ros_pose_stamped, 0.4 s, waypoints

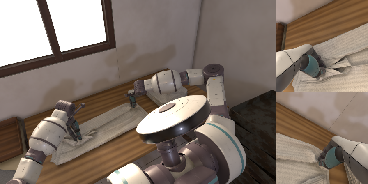R 817 -209 38, 1 0 -100, 98 -21 1, 0, tips 21 49 154, 31 62 155, 5 60 154. L 730 238 34, -45 -15 -88, -83 -28 48, 0, tips 23 -49 153, 31 -62 155, 7 -59 154. Base. Camera -186 318 962, 71 -40 -58, -52 -86 -3
right_pose: {position: {x: 0.8168, y: -0.2094, z: 0.0384}, orientation: {x: 0.777, y: 0.629, z: 0.003, w: 0.001}}
right_gripper: {position: 0.0000}
right_thumb: {thumb_x: 0.0205, thumb_y: 0.0485, thumb_z: 0.1540}
right_index: {index_x: 0.0310, index_y: 0.0623, index_z: 0.1549}
right_middle: {middle_x: 0.0049, middle_y: 0.0604, middle_z: 0.1540}
left_pose: {position: {x: 0.7304, y: 0.2376, z: 0.0341}, orientation: {x: 0.788, y: -0.565, z: -0.143, w: 0.199}}
left_gripper: {position: 0.0000}
left_thumb: {thumb_x: 0.0227, thumb_y: -0.0490, thumb_z: 0.1531}
left_index: {index_x: 0.0313, index_y: -0.0621, index_z: 0.1547}
left_middle: {middle_x: 0.0072, middle_y: -0.0589, middle_z: 0.1537}
base: {forward: 0.0000, left: 0.0000, turn_left: 0.000}

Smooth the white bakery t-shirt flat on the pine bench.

right_pose: {position: {x: 0.8185, y: -0.2104, z: 0.0404}, orientation: {x: 0.777, y: 0.629, z: 0.003, w: 0.001}}
right_gripper: {position: 0.0002}
right_thumb: {thumb_x: 0.0257, thumb_y: 0.0841, thumb_z: 0.1385}
right_index: {index_x: 0.0281, index_y: 0.0390, index_z: 0.1441}
right_middle: {middle_x: 0.0065, middle_y: 0.0511, middle_z: 0.1487}
left_pose: {position: {x: 0.7304, y: 0.2376, z: 0.0421}, orientation: {x: 0.788, y: -0.566, z: -0.143, w: 0.197}}
left_thumb: {thumb_x: 0.0254, thumb_y: -0.0817, thumb_z: 0.1379}
left_index: {index_x: 0.0280, index_y: -0.0400, index_z: 0.1440}
left_middle: {middle_x: 0.0067, middle_y: -0.0498, middle_z: 0.1486}
base: {forward: -0.0009, left: 0.0000, turn_left: 0.000}
